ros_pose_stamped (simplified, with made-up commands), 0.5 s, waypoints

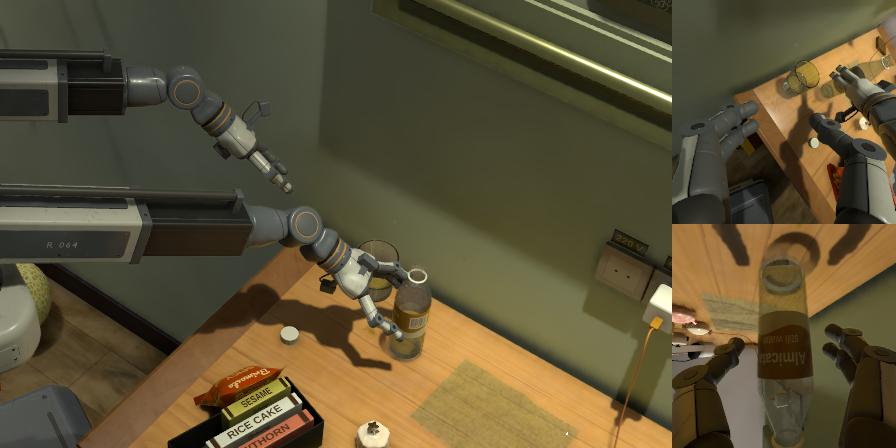R 729 -392 105, 57 -55 -61, 69 73 -1, 89, tips 0 -54 146, 12 52 147, -12 52 147. L 646 -98 204, 53 -46 -71, -25 -89 39, 56, tips 0 37 145, 12 -36 146, -12 -36 147. Camera -59 -1327 1537, 39 58 -71, 86 -51 6
right_pose: {position: {x: 0.7295, y: -0.3920, z: 0.1046}, orientation: {x: 0.331, y: 0.834, z: -0.167, w: 0.409}}
right_gripper: {position: 0.0888}
right_thumb: {thumb_x: 0.0000, thumb_y: -0.0536, thumb_z: 0.1458}
right_index: {index_x: 0.0115, index_y: 0.0525, index_z: 0.1469}
right_middle: {middle_x: -0.0115, middle_y: 0.0522, middle_z: 0.1469}
left_pose: {position: {x: 0.6461, y: -0.0984, z: 0.2038}, orientation: {x: 0.923, y: -0.058, z: 0.303, w: 0.232}}
left_gripper: {position: 0.0559}
left_thumb: {thumb_x: 0.0000, thumb_y: 0.0370, thumb_z: 0.1453}
left_index: {index_x: 0.0115, index_y: -0.0358, index_z: 0.1464}
left_middle: {middle_x: -0.0115, middle_y: -0.0362, middle_z: 0.1466}

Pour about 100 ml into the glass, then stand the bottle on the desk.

right_pose: {position: {x: 0.6890, y: -0.3525, z: 0.1472}, orientation: {x: 0.330, y: 0.834, z: -0.168, w: 0.409}}
right_gripper: {position: 0.0896}
right_thumb: {thumb_x: 0.0000, thumb_y: -0.0540, thumb_z: 0.1458}
right_index: {index_x: 0.0115, index_y: 0.0531, index_z: 0.1468}
right_middle: {middle_x: -0.0115, middle_y: 0.0527, middle_z: 0.1468}
left_pose: {position: {x: 0.6460, y: -0.0983, z: 0.2039}, orientation: {x: 0.923, y: -0.058, z: 0.303, w: 0.232}}
left_gripper: {position: 0.0566}
left_thumb: {thumb_x: 0.0000, thumb_y: 0.0375, thumb_z: 0.1453}
left_index: {index_x: 0.0115, index_y: -0.0356, index_z: 0.1464}
left_middle: {middle_x: -0.0115, middle_y: -0.0364, middle_z: 0.1465}
